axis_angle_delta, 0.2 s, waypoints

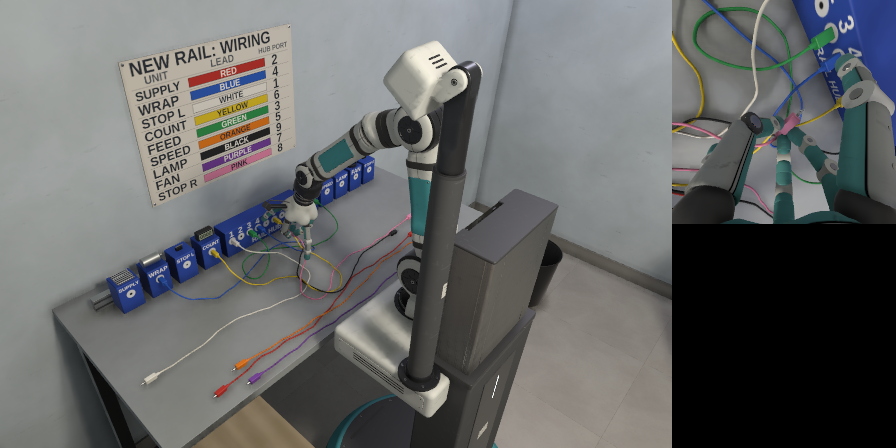R 532 10 86, 35 2 -94, 9 -100 2, 8, tips 0 -13 147, 89 -29 145, 7 9 147, -7 9 146, -89 -29 145. Base. Camera -408 812 969, 57 -60 -57, -72 -69 1

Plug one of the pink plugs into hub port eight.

position: 2.7 -5.7 -1.0; rotation: 0.23 -0.31 -0.92 11.1; gripper: 0.0; thumb: 0.0 0.9 -0.5; index: 0.1 0.0 0.0; middle: -0.4 -0.6 -0.5; ring: 0.4 -0.7 -0.4; little: -0.1 0.0 -0.1
base: 0.0 0.0 0.0
